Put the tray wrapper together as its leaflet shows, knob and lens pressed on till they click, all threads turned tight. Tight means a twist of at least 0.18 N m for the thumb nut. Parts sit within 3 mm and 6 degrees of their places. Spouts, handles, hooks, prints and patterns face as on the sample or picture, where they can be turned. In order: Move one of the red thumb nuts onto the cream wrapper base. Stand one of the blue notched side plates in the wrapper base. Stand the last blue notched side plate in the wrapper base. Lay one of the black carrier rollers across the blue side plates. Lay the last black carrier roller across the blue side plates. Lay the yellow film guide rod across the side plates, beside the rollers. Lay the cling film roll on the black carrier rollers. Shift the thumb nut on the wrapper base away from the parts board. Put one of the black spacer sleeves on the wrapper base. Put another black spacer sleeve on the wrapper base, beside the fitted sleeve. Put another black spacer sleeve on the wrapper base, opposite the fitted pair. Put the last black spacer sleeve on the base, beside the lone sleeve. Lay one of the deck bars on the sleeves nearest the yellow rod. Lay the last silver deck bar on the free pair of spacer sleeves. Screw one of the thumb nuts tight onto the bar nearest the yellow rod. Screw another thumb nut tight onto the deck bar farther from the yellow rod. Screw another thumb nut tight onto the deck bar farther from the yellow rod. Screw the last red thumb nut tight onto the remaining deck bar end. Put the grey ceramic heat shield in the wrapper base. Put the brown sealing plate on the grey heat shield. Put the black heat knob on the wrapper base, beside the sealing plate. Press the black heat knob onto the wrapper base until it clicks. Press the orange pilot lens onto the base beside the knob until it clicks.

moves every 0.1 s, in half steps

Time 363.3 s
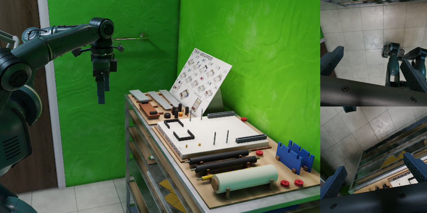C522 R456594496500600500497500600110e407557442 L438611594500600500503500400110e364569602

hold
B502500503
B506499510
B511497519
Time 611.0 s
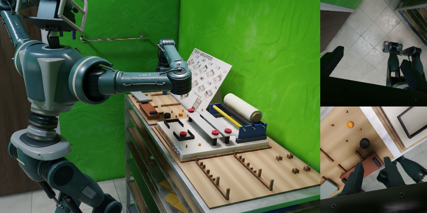C522 R509627599500600501495501400040e519589529 L373583700500600500575500434110e316540651

R525522422498464501500
R525520422498464501500
R526520424500462500500
R526522424500462500500
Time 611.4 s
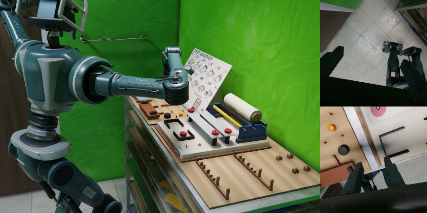C522 R515632582500600501523501403040e515592511 L373583700500600500575500434110e316540651

R525522422499462498500
R525520422499462498500
R526520424498464501500
R526522424498464501500
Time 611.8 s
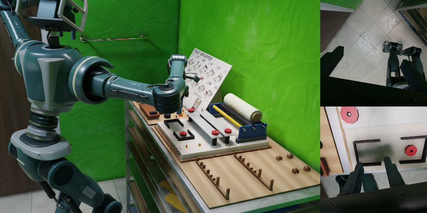C522 R520637565500600500549500413040e507593494 L373583700500600500575500434110e316540651

R526522424500462500500
R524522425500462500500
R523518432500466500500
R520516442500472500500
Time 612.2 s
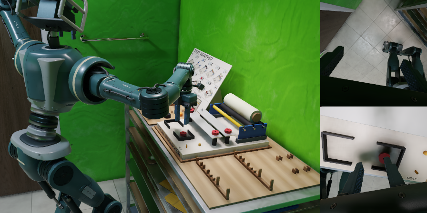C522 R525641550500600500570500428040e497593482 L373583700500600500575500434110e316540651

R513510461500482500500
R507506477500488500500e487504486
R504504489e497508495
hold
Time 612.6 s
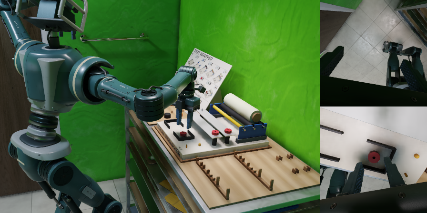C522 R527642545500600500575501434040e493594478 L373583700500600500575500434110e316540651

hold
hold
R500510500
R500522500499500498500
